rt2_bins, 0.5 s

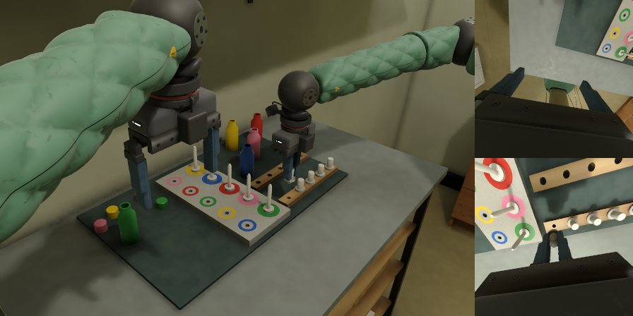R 667 -156 95, 0 0 -100, -1 -100 0, 14. L 596 238 302, 0 0 -100, 0 -100 0, 110. Base. Camera 236 523 610, 57 -64 -51, -74 -67 1

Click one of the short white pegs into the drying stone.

0 194 168 161 127 128 128 255 129 129 127 128 128 128 0 128 128 128
